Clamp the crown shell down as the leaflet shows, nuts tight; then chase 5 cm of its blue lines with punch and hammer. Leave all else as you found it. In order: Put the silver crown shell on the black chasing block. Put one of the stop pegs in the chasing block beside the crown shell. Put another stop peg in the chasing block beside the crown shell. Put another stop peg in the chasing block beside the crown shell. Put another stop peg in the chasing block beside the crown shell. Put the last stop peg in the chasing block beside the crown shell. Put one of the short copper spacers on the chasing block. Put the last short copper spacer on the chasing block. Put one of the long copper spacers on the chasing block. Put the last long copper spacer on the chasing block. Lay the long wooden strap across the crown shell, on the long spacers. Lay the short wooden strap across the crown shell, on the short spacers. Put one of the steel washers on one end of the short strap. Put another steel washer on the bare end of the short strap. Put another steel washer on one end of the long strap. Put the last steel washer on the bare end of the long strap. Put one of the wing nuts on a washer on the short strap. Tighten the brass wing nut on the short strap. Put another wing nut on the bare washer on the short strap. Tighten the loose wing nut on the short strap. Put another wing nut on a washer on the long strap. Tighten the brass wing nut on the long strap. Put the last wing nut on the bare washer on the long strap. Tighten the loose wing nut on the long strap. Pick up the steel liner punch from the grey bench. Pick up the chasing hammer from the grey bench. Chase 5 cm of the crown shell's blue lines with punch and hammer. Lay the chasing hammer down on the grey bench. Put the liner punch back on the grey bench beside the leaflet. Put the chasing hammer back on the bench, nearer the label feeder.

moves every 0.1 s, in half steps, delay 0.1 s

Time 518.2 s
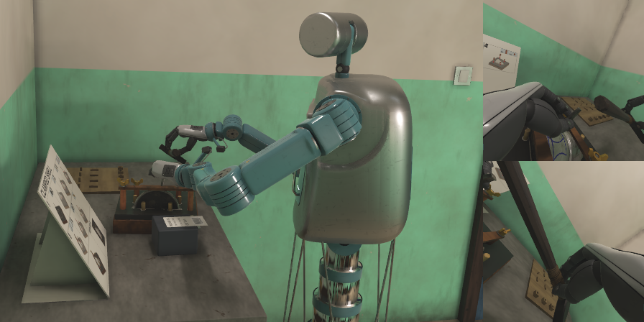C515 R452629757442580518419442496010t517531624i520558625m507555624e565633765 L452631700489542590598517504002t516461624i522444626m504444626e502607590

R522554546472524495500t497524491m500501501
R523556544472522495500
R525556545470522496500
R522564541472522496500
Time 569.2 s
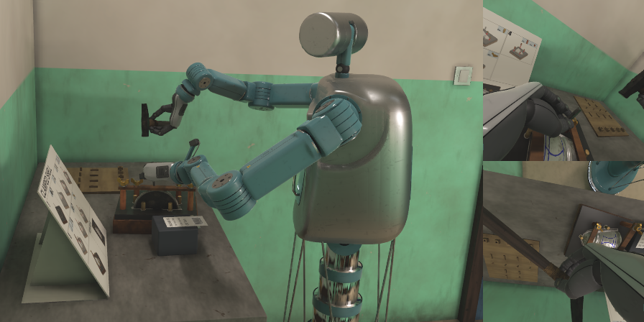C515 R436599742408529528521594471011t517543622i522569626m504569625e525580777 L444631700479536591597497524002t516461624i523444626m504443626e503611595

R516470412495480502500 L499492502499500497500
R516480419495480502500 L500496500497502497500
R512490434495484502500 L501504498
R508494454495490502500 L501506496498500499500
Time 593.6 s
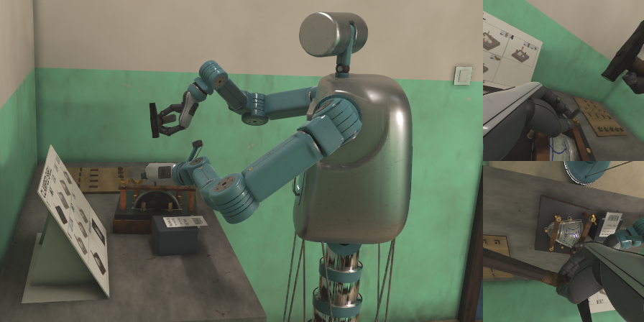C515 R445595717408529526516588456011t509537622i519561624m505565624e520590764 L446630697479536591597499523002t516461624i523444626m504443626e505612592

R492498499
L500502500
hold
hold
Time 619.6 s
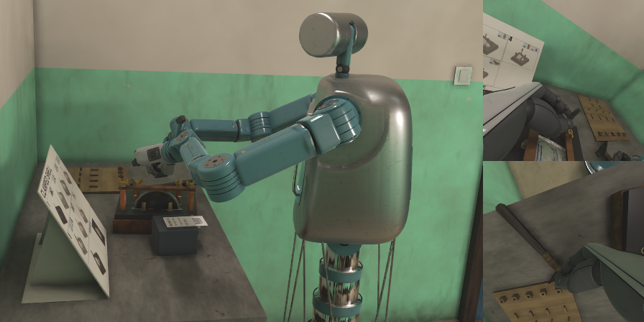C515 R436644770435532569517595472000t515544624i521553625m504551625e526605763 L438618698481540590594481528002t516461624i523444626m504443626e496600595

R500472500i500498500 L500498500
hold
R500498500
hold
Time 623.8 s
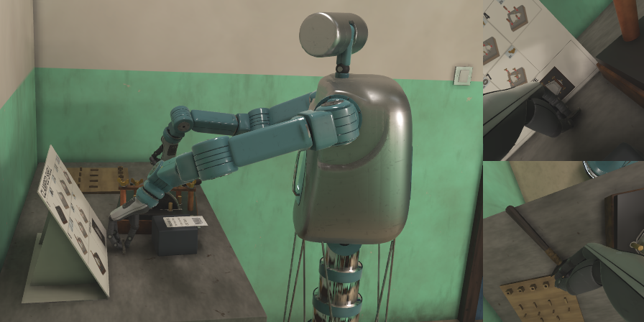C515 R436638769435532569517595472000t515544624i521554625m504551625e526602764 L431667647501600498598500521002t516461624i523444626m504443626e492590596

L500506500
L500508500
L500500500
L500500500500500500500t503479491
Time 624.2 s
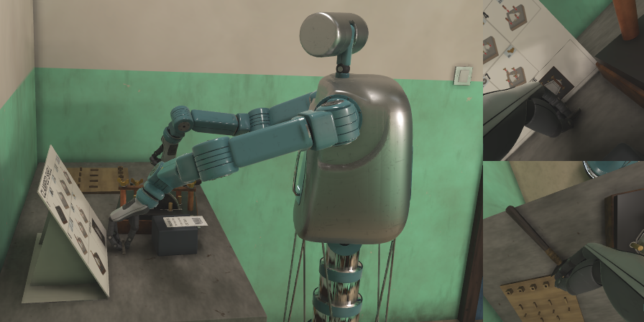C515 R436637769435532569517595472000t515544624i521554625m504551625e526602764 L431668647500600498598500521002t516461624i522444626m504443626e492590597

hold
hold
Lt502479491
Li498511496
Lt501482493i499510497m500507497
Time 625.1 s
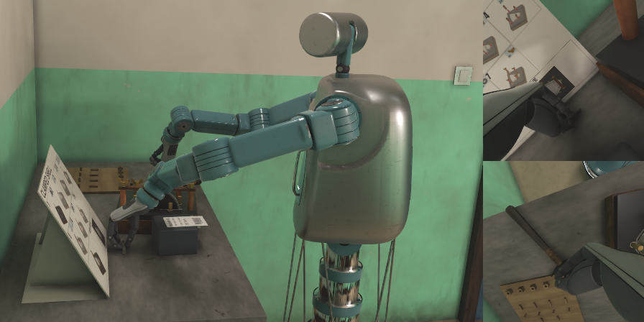C515 R436638769435532569517595472000t515544624i521554625m504551625e526602764 L431668647500600498598500521004t516462624i523443626m503442626e492590596

Lt500501500i500498500m500498500
Lt500504499i500495499m500496499
Lt500510499i500489499m500492499
Lt499509500i499491499
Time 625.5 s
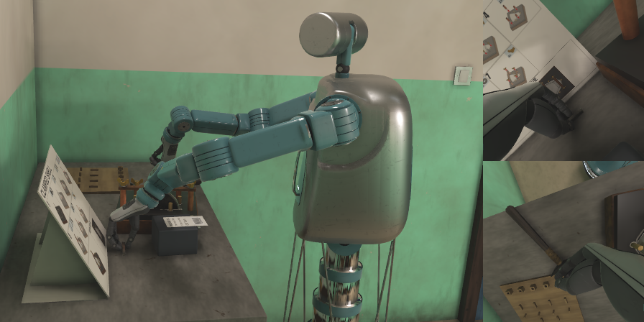C515 R436638769435532569517595472000t515544624i521554625m504551625e526602764 L431668647500600498598500521009t516464624i523440626m503440626e492590596

Li499495500m501495500
Li499500500
hold
Lt500501500
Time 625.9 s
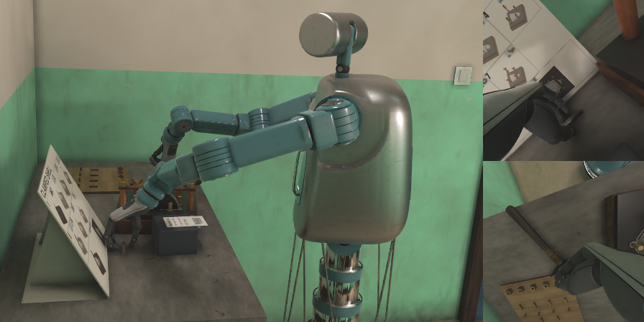C515 R436638769435532569517595472000t515544624i521554625m504551625e526602764 L431668647500600498598500521026t515473624i522433625m504432625e492590596

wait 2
R504500506497506503500 L502482501
R510502514494514504500t500498500i500502500m500504500 L506462502
R515504522491522507500t500486501i500512501m500515501 L510436501
R520506528488528511500t500477501i500517500m500520501 L513418500
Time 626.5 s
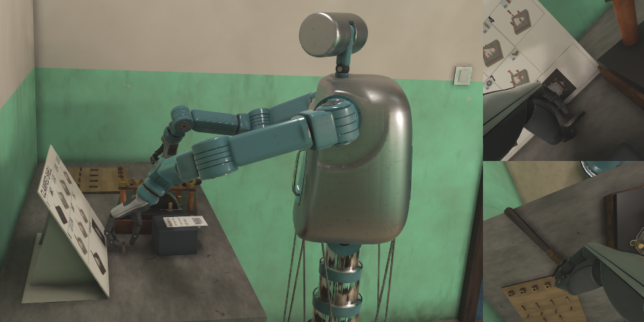C515 R437638771438532571514594469000t515543624i521554625m504551625e526603765 L432664647500600499598500521026t515474624i521433625m504432625e492588595

R520504533487532512500t500478501i500518500m500519500 L515408493e499448468
R522504535487534512500 L521406482e504448459
R522504533487534512500t500494499 L526410467e509450450
R522504533487534512500 L531420454e519458439
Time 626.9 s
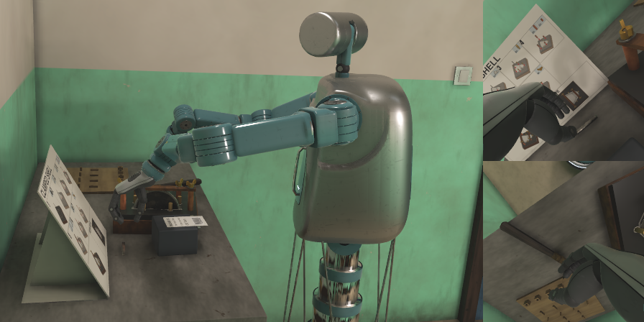C515 R441639778452535581498591459039t515520625i521574626m504574626e529604767 L435645646500600499598501521026t515474624i521433625m504432625e492579588

R520504533487534512500 L536434439e529464430
R522504533485534512500 L538446427e536468426
R522506533485534512500 L540460416
R520504533487534512500 L541468413
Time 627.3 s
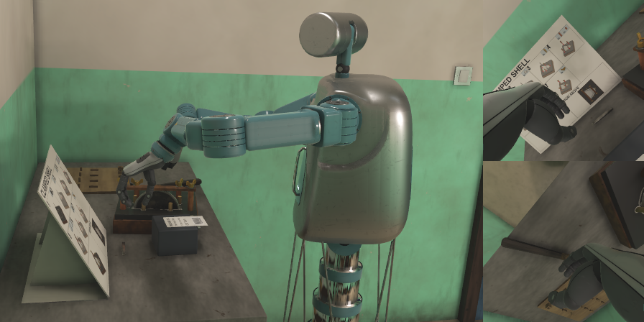C515 R447640785470540587479586453042t515518624i521575626m504575625e531606770 L443631634500600499598501521026t515474624i521433625m504432625e498571573

R522504533489534513500 L542476411
R522504533488534515500 L540478410
R520504533488534515500 L539480414
R521506531489534513500 L536482421
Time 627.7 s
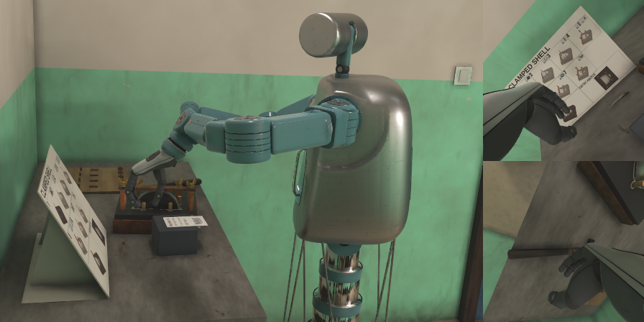C515 R452641792488546588459578453042t515518624i521575626m504575625e534607772 L451625615500600499598501521026t515474624i521433625m504432625e512569556

R522506529489534513500 L528486438
R521506531489534513500 L519490458
R521506531489534513500 L507496479
R521506531489534513500
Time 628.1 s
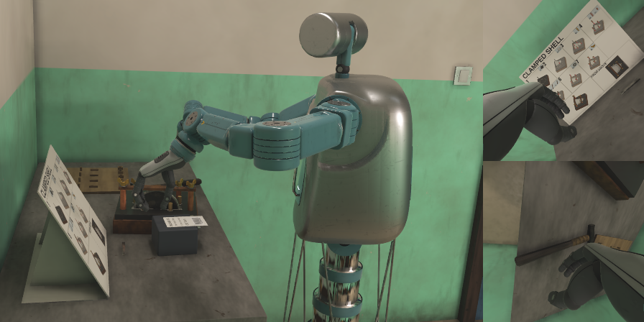C515 R457642799505553585440569460042t515518624i521575626m504575625e536608774 L458622601500600499598500521026t515474624i521433625m504432625e524568547

R522504529490534516500 L500500500
R522504529490534516500
R522504527490534516500
R522504529491534514500
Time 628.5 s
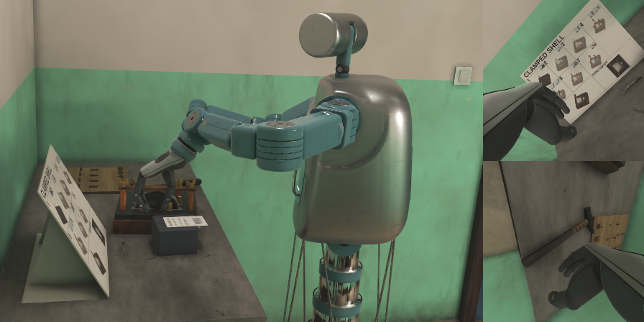C515 R462644804518560578426561470042t515518624i521575626m504575625e539609776 L458621601500600499598500521026t515474624i521433625m504432625e525568546

R520504528491534514500
R520506528491534514500
R520504528492534516500
R520504528492534516500
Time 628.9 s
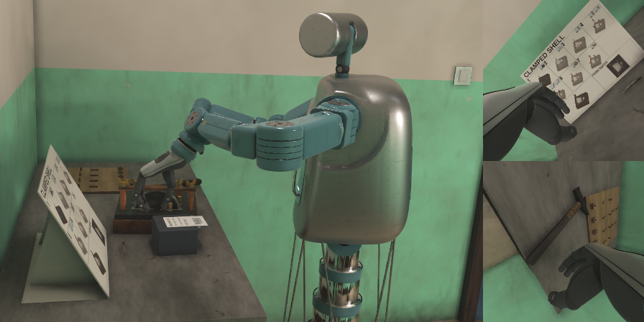C515 R467645810530568567415550487042t515518624i521575626m504575625e542610777 L458621601500600498598500521026t515474624i521433625m504432625e525568547

R520504528492534516500
R519504530492534516500
R517502529494534517500
R518502527495534515500
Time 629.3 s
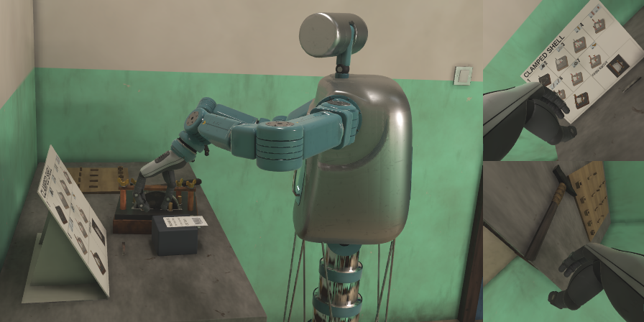C515 R471646815537576554408539507042t515518624i521575626m504575625e544611778 L458621601500600499598500521026t515474624i521433625m504432625e525568547

R518502527495534515500
R518502527494534517500
R520502528494534517500
R520502528494534517500
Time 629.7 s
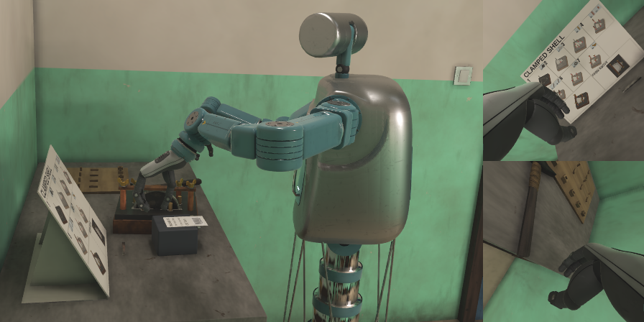C515 R475647821539582541409529529042t515518624i521575626m504575625e547612779 L458621601500600499598500521026t515474624i521433625m504432625e525568547

R517500529494534517500
R517498529494534517500
R517498529496532518500
R517498529496532518500
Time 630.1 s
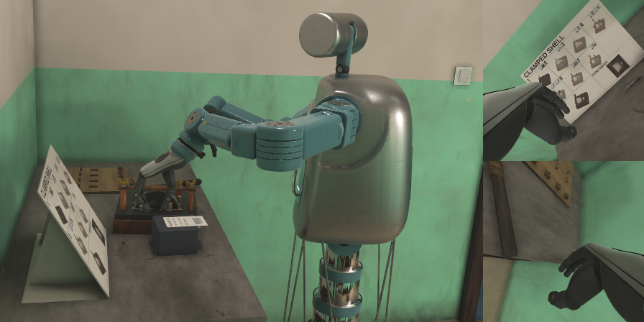C515 R479647827536590525417519553042t515518624i521575626m504575625e549613780 L458621601500600499598500521026t515474624i521433625m504432625e525568547

R517496529495534520500
R519496530495534520500
R519496532498532518500
R517496531498532518500
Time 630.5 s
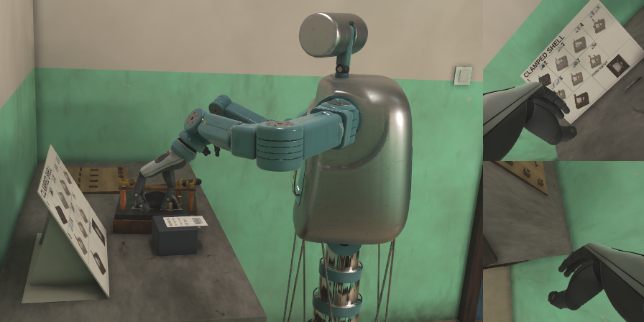C515 R483647833528595513430511571042t515518624i521575626m504575625e551614781 L458621601500600499598500521026t515474624i521433625m504432625e525568547

R515496529497534520500
R517496529497534520500
R517494531498532518500
R517494531498532518500
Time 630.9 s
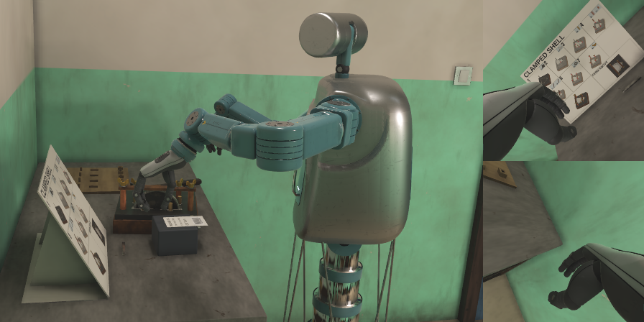C515 R486646839516599506449503586042t515518624i521575626m504575625e553615781 L458621601500600499598500521026t515474624i521433625m504432625e525568547

R517494529498532518500
R516496527496530518500
R512496521497524514500
R507496515499516508500
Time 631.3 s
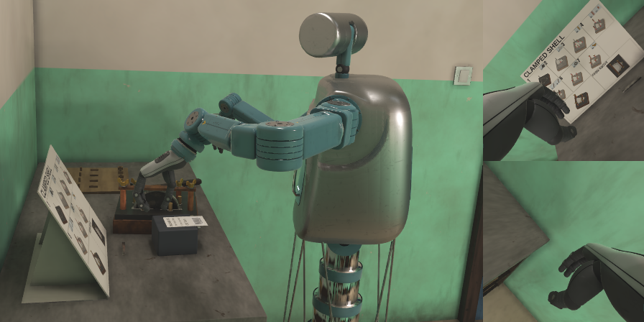C515 R489645846503600501470500595042t515518624i521575626m504575625e553615782 L458621601500600499598500521026t515474624i521433625m504432625e525568547

R504498508501508504500
hold
hold
hold
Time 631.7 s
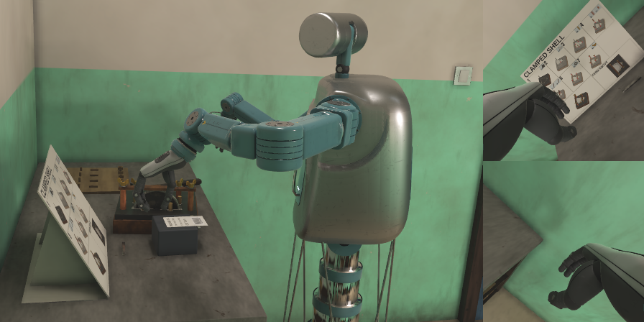C515 R490644848499600500477500597042t515518624i521575626m504575625e553615782 L458621601500600498598500521026t515474624i521433625m504432625e525568547

B500501504
B499505516
B499511532
B498516547
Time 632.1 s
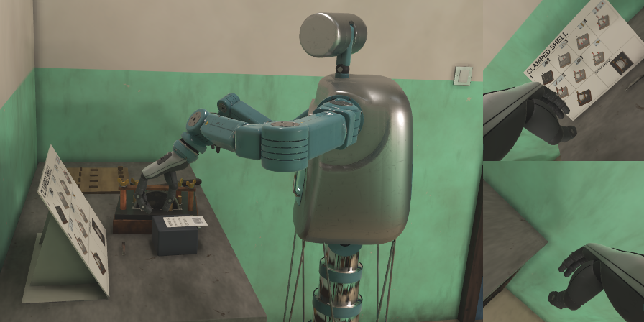C515 R484645843499600500474500597042t515518624i521575626m504575625e551615780 L460621595500600498597500524026t515474624i521433625m504432625e528568544

B497519557
B496521564
B496522566
B497521562
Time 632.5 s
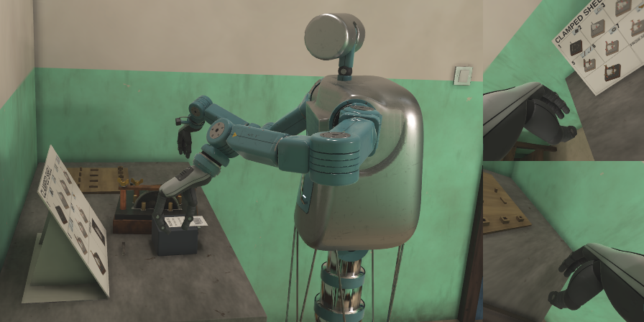C515 R454645812499600500457500590042t515518624i521575626m504575625e533615764 L476621564500600498591500541026t515474624i521433625m504432625e550568528

B497518554
B498514543
B499509529
B499503512
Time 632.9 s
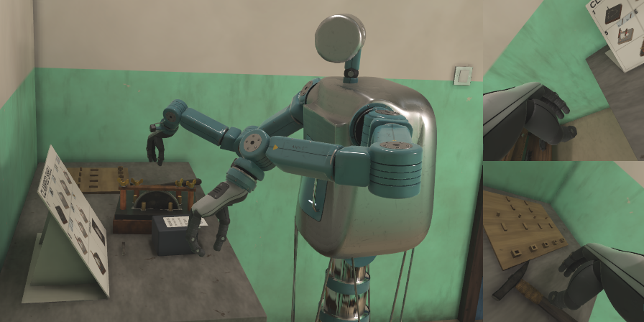C515 R433644782499600500443499582042t515518624i521575626m504575625e517615745 L494621540501600499583500555026t515474624i521433625m504432625e575568515

hold
hold
hold
hold
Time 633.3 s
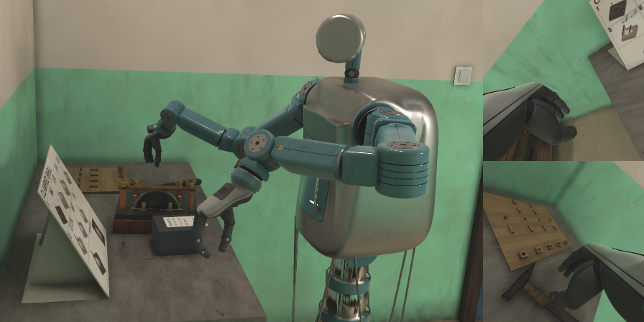C515 R432645781499600500442500582042t515518624i521575626m504575625e516615743 L495621540501600499583500556026t515474624i521433625m504432625e578568514

hold
hold
R499518497
R496536494
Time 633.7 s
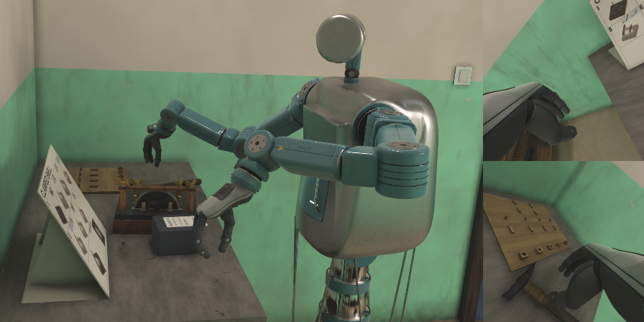C515 R432644780499600500442500582042t515518624i521575626m504575625e516615743 L495621540501600499583500556026t515474624i521433625m504432625e578568514

R493560491
R493576491
R494580492
R497570497
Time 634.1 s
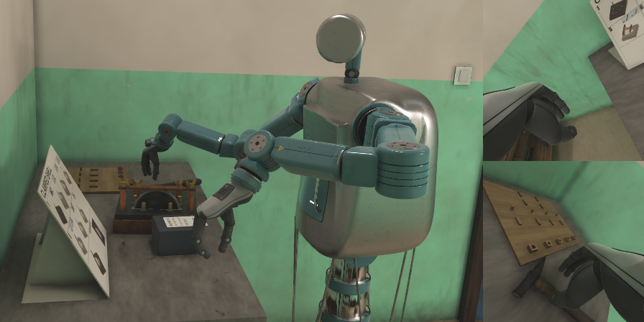C515 R431658778499600500442500582042t515518624i521575626m504575625e516617741 L495621539501600499583500556026t515474624i521433625m504432625e578568514

R499552497500500500500
R501534498
R500516500
hold
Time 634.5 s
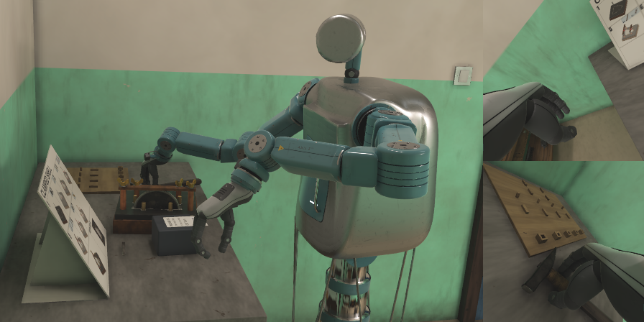C515 R431668778500600500442500582042t515518624i521575626m504575625e516618739 L495621539501600499583500556026t515474624i521433625m504432625e578568514

hold
Rt501503501i500496500m500497500
Rt501505501i500494500m500495500
Rt500505500i500494500m500495500
Rt500506500i500494500m500495500
Rt500506500i500494500m500495500
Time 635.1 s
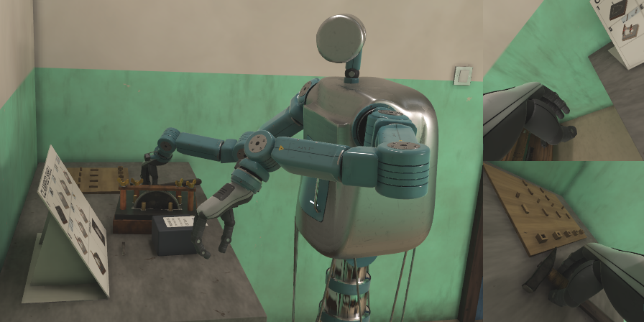C515 R431668778499600500442500582034t515521625i521570626m504571625e516618738 L495621539501600499583500556026t515474624i521433625m504432625e578568514

Rt500505500i500494500m500495500
Rt500506500i500493500m500495500
Rt500506500i500493500m500495500
Rt500506500i500493500m500495500
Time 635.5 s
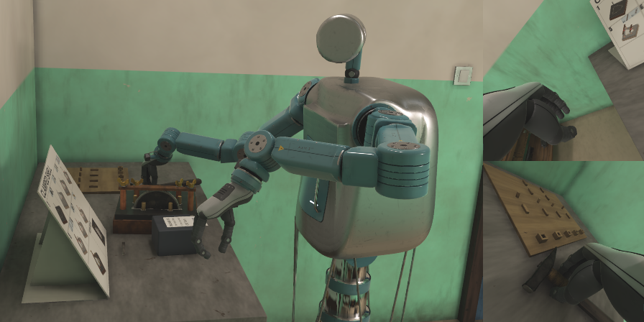C515 R431668778500600500442500582022t515526625i521562626m504565625e516618739 L495621539501600499583500556026t515474624i521433625m504432625e578568514

Rt500507499i500498499m500495499
Rt500506500m500494500
Rt500507498i499492498m500498499
Rt502518494i499484495m500494497
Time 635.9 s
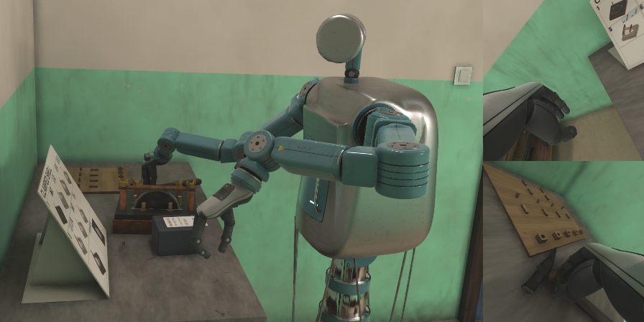C515 R431668778499600500442500582014t515531625i521560626m504560626e516618739 L495621539501600499583500556026t515474624i521433625m504432625e578568514

Rt503529487i498477491m500490494
Rt504532485i498476489m500489495
Rt503532485
Ri492479490
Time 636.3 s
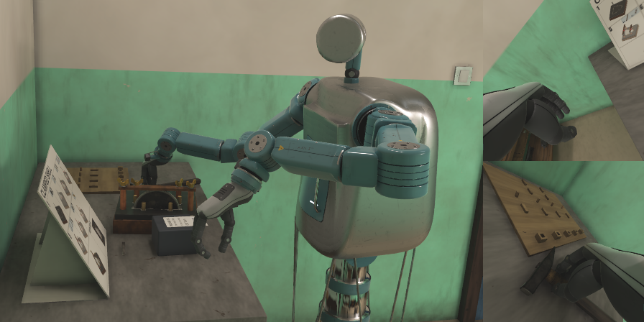C515 R431668778500600500443500582010t516532625i527556626m504559625e516618739 L495621539501600499583500556026t515474624i521433625m504432625e578568514

hold
hold
hold
hold
